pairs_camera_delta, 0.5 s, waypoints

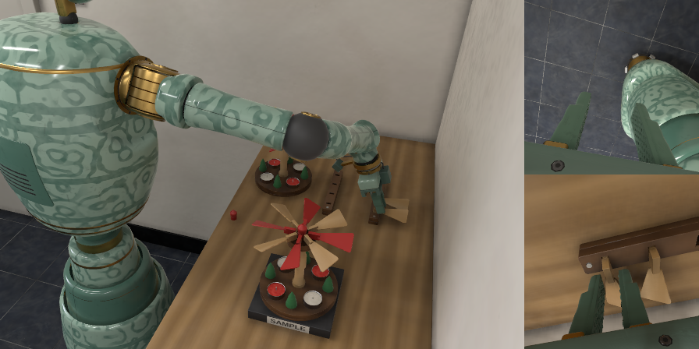R 312 83 1226, 36 82 45, 30 -56 77, 17. L -696 -62 1506, 0 81 59, 97 15 -20, 44. Base. Camera 1631, 0 -81 -59

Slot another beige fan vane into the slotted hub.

R: position x=+0 y=+1 z=+1 rotation rx=+0.1 ry=+0.0 rz=+0.0 grip=-13 | L: position x=+0 y=+0 z=+0 | base forward=+0 left=+0 turn_left=+0.0
